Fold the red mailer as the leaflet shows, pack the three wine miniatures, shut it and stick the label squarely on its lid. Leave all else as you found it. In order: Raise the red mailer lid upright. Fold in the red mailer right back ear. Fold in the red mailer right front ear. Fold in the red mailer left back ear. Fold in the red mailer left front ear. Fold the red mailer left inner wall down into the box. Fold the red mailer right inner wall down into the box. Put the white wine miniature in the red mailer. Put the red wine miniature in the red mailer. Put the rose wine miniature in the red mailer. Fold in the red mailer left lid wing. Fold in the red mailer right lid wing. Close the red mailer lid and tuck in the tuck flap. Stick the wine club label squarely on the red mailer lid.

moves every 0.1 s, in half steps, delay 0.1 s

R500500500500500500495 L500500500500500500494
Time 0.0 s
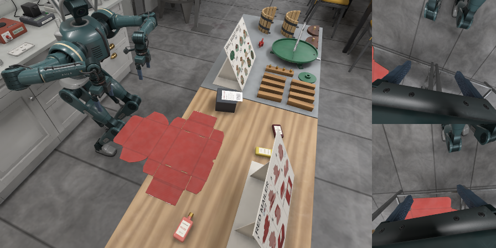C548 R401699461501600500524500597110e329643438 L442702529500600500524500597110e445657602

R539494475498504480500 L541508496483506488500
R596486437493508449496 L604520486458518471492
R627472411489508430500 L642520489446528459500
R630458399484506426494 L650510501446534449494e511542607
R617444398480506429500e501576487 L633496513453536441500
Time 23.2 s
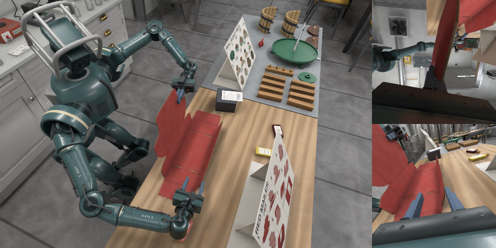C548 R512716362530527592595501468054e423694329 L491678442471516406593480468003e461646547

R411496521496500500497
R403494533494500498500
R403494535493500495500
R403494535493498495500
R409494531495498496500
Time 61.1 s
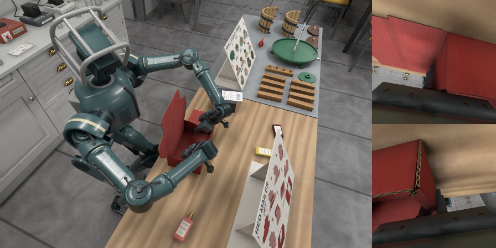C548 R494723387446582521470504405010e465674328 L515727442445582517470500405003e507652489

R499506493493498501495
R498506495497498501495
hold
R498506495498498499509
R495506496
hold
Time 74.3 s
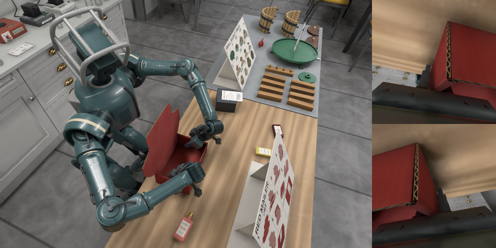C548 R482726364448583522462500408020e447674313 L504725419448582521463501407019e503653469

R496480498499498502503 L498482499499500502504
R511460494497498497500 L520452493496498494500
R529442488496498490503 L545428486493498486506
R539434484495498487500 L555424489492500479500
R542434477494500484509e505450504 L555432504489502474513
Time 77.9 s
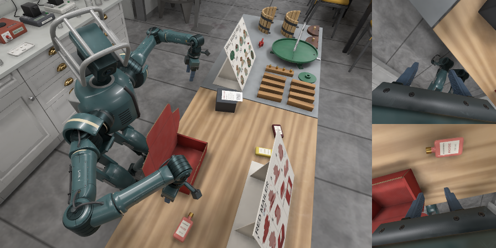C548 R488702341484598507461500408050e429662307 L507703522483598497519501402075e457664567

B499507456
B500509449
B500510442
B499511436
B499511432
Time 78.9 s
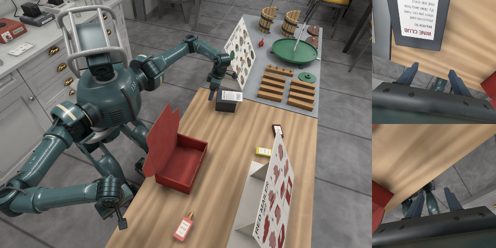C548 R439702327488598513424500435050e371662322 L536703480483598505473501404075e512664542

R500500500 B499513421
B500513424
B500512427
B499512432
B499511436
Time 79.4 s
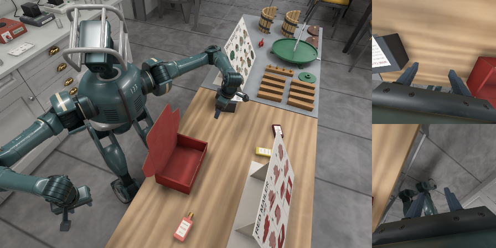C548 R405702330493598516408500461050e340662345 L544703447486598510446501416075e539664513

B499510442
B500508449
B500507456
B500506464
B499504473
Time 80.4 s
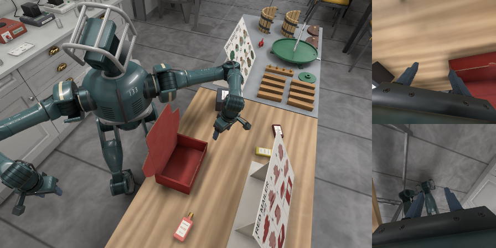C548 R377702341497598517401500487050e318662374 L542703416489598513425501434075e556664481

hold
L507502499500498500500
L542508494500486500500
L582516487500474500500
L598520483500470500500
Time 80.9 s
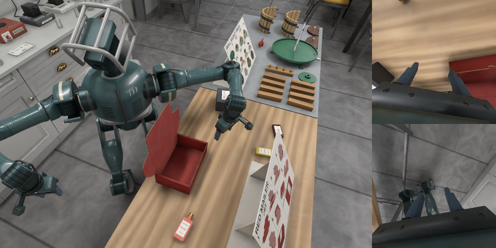C548 R377702341497598517401500487050e318662374 L546704416488598513428501430075e556664482

L600520484500468500500
L600518484500468500500
L601520482498468499500
L600520484498468499500
L600520484501468498500
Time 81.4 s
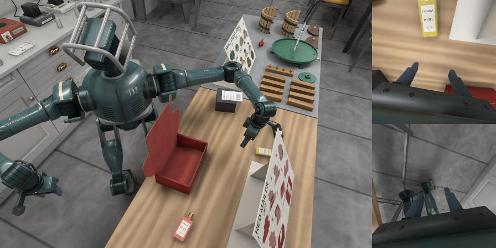C548 R377702341497598517401500487050e318662374 L573709411484598509452500412075e557661476

L599520481501468498500
L592520483498472499500
L559512490498482499500
hold
L502500496
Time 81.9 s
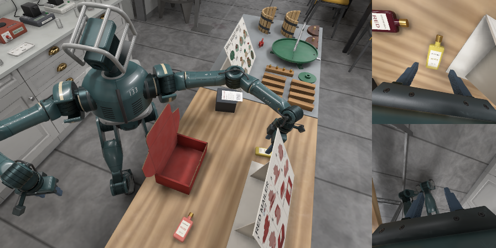C548 R377702341497598517401500487050e318662374 L597714408482598504477500403075e557658461

hold
hold
L499536502
L499570502500502500491
L502572501
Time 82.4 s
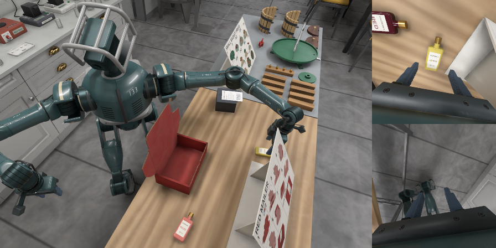C548 R377702341497598517401500487050e318662374 L597717408483598504477500403075e557659461

L500554500500500500460
L500530500500500500460
L500510500500500500460
L500500500500500500460
L500498500500500500490
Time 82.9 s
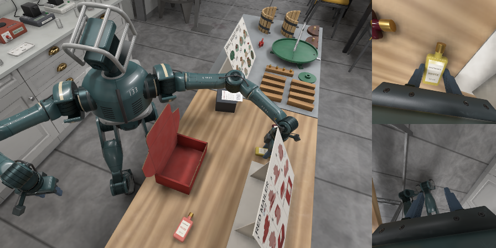C548 R377702341497598517401500487050e318662374 L598729408483598504477500403046e557662460

L500498500500500500490
L500500500498500499490
hold
hold
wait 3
L492458509
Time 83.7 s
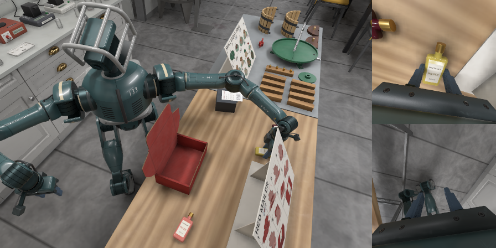C548 R377702341497598517401500487050e318662374 L597729408483598504477500403045e557662461

L481418520
L465408531500500500500
L448422535502502501500
L431442529502504501500
L418460524
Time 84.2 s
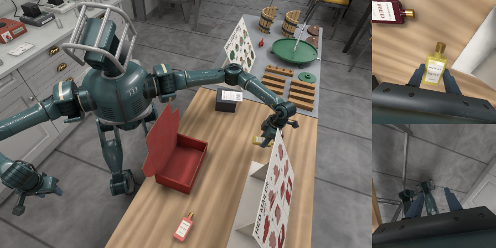C548 R377702341497598517401500487050e318662374 L590712414483599504476499403045e557661473

L409474520502504501500
L401484514
L400490505501504503500
L400494495499506502500
L402498480
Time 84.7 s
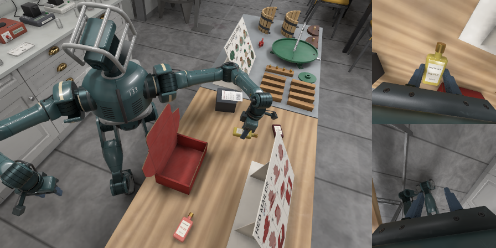C548 R377702341497598517401500487050e318662374 L565704418484599505472500404045e555668485

L403502467501504503500
L404504461501504503500
L402504459501504503500
L402504459e505462452
L402504459499504502500e503458447
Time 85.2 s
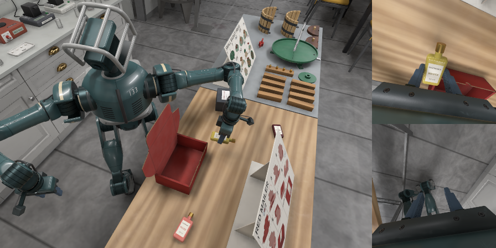C548 R377702341497598517401500487050e318662374 L539704409485599506468501405045e557664479

L402504459499504502500e500456439
L404504459501504503500
L404504459501504503500
L402504460498504504500
L402504460498504504500
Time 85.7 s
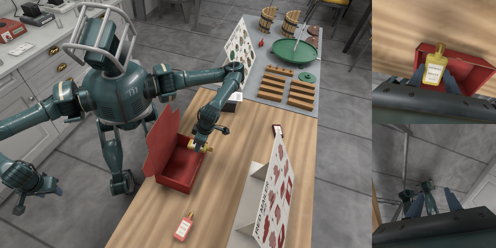C548 R377702341497598517401499487050e318662374 L513705398485599507465501406045e556652461

L407504463e472460417
L443502476
L480500491
hold
hold
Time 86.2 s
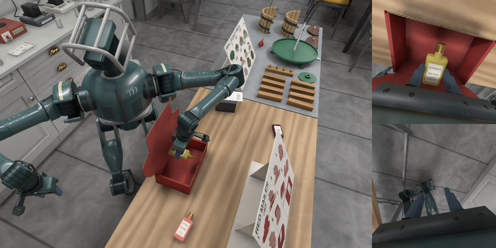C548 R377702341497598517401500487050e318662374 L496705391484599506463500407045e551644445

L496538498
L496576498
L498586499
L498576499
L498560499
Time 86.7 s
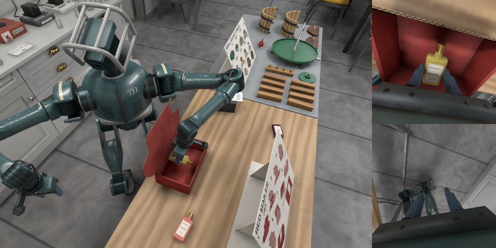C548 R377702341497598517401500487050e318662374 L495716391484598506463500407045e552649443

L500544500500500500510
L500522500500500500509
L500506500
hold
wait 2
L500456500e498478510
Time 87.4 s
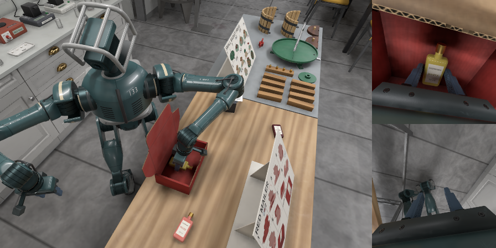C548 R377702341497598517401500487050e318662374 L495729391484598507464500407054e552653440

L502414501e498464521
L505402504500498500500e498466525
L515414506500494500503
L547452518501480498500
L579488529502466496500
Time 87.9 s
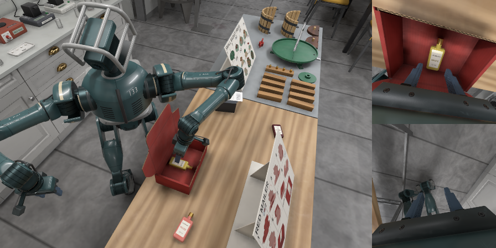C548 R377702341497598517401500487050e318662374 L496711391484598506465500406056e552646446

L595506536502460496500
L597506537502460496500
L595506536500460496500
L597506537500458496504
L597506537502458496500
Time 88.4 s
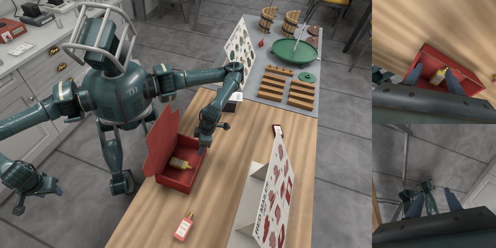C548 R377702341497598517401500487050e318662374 L521708401485599501500501400057e557657469

L597506537502460496500
L597506537500460496500
L596504539500460496504
L596504539502460496500
L597506537502458496500e487530531
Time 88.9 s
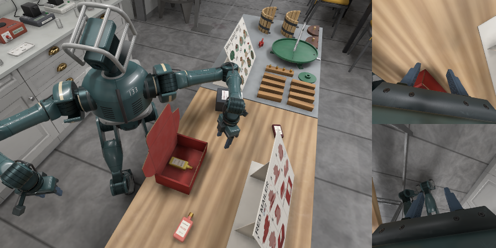C548 R377702341497598517401500487050e318662374 L547710411488599495538500408065e555669487

L595506536499460497500e489530526
L595504536498460499503
L597504537498460499500
L595506536497460501500
L595504536497458501500
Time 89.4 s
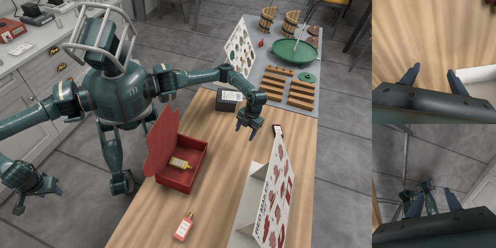C548 R377702341497598517401500487050e318662374 L573712422492599491570500429068e552676494

L595504536498460499503
L595504536498460499500e504496491
L596504534497460501500e507492483
L596504534496460500500
L594504535498460499504
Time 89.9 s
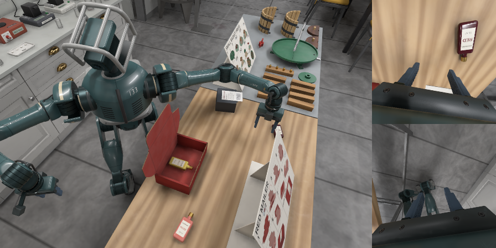C548 R377702341497598517401500487050e318662374 L599713432494599486592500461071e553675493

L594504534498460499500
L590504529497462501500
L556502517498478499500
L522498505
hold
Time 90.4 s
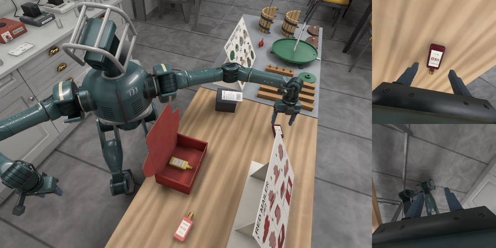C548 R377702341497598517401500487050e318662374 L621714441498598483600501494075e556667483

hold
hold
hold
L498536506
L496570509500498500491
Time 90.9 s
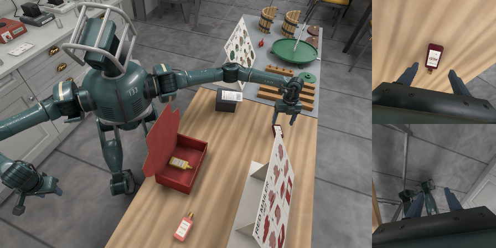C548 R377702341497598517401500487050e318662374 L622714441499599483600500494075e556667483

L498574510
L499556502500500500460
L500528500500502500460
L500508500500500500460
L500500500498500499460
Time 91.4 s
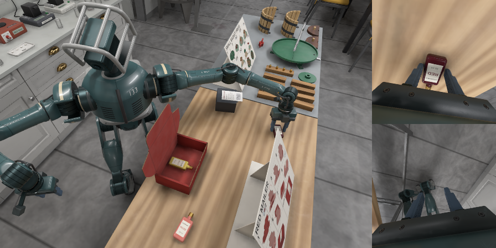C548 R377702341497598517401500487050e318662374 L622729443499599483600500494048e555670485

L500500500500500500490
L500500500500500500490
L500500500500500500490
hold
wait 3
L494454498
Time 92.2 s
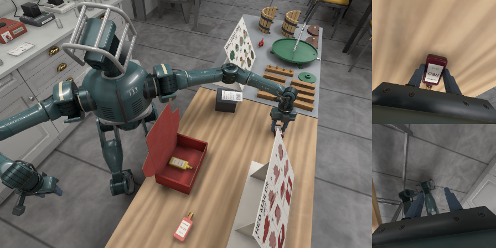C548 R377702341497598517401500487050e318662374 L621729443499599483600500494045e555670485

L489410495
L481392494
L471400492500502500500
L447434482503518499500
L422468473503534499500
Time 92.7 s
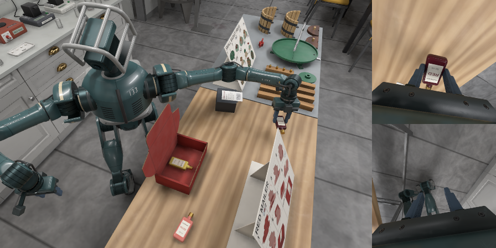C548 R377702341497598517401500487050e318662374 L617708441499598483600500493045e555669487

L407490469503544499500
L401500467503548499500e487528525
L396504464504550500500e493522517
L396506462504552502500e496512509
L396506464504552500500e498506506
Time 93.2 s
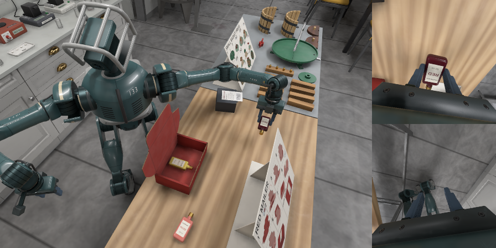C548 R377702341497598517401500487050e318662374 L593704433496599487589498455045e552675495

L396504464504552500500e498502504
L396504464504550502500e502496496
L396504464504552502500e505492489
L396504464501552503500e507488483
L396504462500552504500
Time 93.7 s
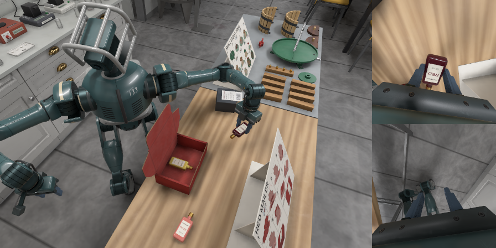C548 R377702341497598517401500487050e318662374 L565705423492600494558500419045e552675494

L394504464500552504500
L394506464499552506500
L396504464501550507500
L394504464501550507500
L394504464499550506500
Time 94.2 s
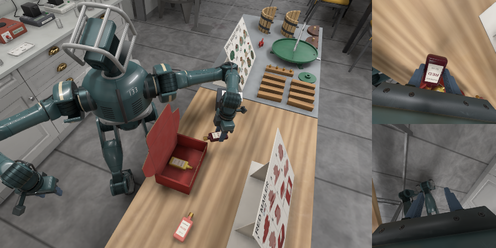C548 R377702341497598517401500487050e318662374 L537705413487599499514501401045e555668485

L396504464499552506500e507450427
L395502466499552506500e500442418
L402502469499548506500
L439502480500528504500
L477502492500510504500
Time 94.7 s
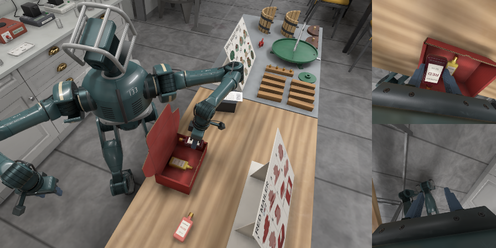C548 R377702341497598517401500487050e318662374 L510706404485599506467500406045e556654465

hold
hold
L501538498
L503574499
L503584499
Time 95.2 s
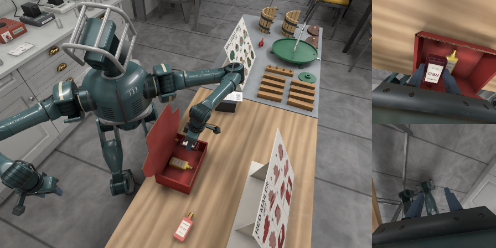C548 R377702341497598517401500487050e318662374 L507709403484598506463500407045e556654462

L500576500
L498558499
L500542500500500500510e499504491
L500522500500500500509
L500506500
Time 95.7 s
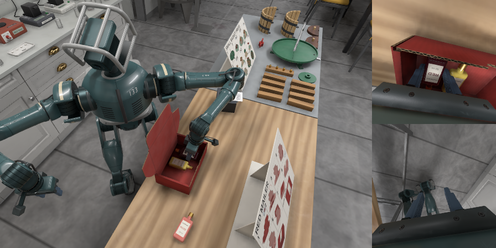C548 R377702341497598517401500487050e318662374 L508728403483598507463500407045e557659460

hold
L500500500
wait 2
R539506486500466500504 L500460500
R577512472500434500508 L500420500
R593516466500422500500 L503408499
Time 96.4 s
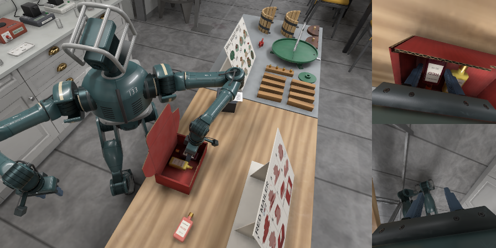C548 R380703340496598517403500477050e321661371 L507725403484598507463500407054e557658460

R591516465500422500512e590488447 L504412506
R591516465500422500500e593484455 L519438532
R594514464500422500514 L540468558501498498500
R595514465500422500500 L551484574
R594514464499422497504 L552488577
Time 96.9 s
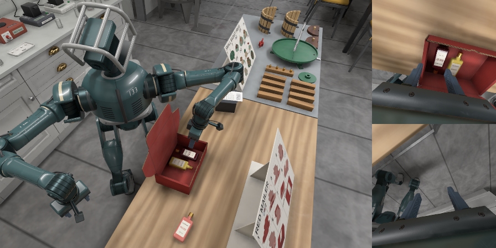C548 R406707330485598510444500417067e347659357 L512706409484598506464500407054e557658471

R592514463499422497500 L550490578
R594514464500422500504 L547490574
R594516464500422500500 L531496546
R589516464498426499500 L511500515
R553510477498454499500
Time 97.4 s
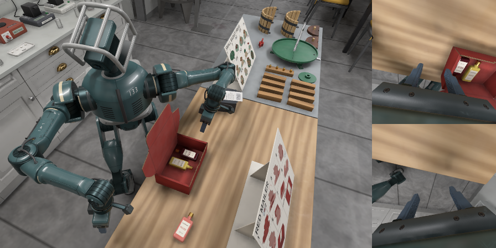C548 R432711321482598498515501401075e373660353 L524703428483598506464500407054e553673492

R518502493
hold
hold
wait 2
R498498499
hold
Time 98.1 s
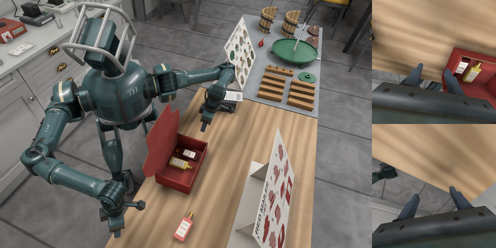C548 R439713318484598494535500406075e380661353 L524704428484598507464500407054e553673492

R498498499
hold
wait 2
B501499503
B502495511
B504489523
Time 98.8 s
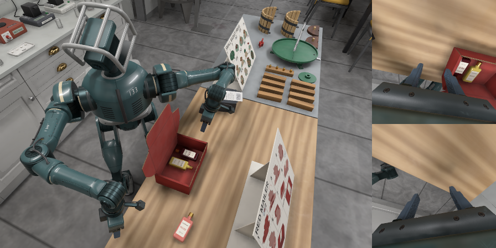C548 R439712318484598494535500406075e380661353 L524704428484598507464500407054e553673492

B507483535
B509479545
B511475555
B513471562
B515468568
